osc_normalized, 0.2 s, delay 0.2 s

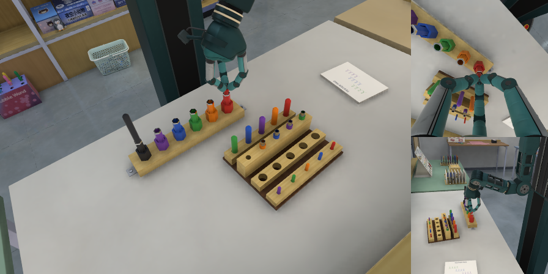R 328 -99 115, -1 0 -100, -7 100 0, 5, tips 0 -11 152, 9 5 152, -9 5 152. Camera 746 -411 546, -56 31 -77, 59 80 -11

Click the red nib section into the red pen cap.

[0.001, 0.004, -0.040, 0.000, 0.000, 0.000, 1.00, 0.000, 0.000, 0.000, 0.000, 0.000, 0.000, 0.000, 0.000, 0.000]
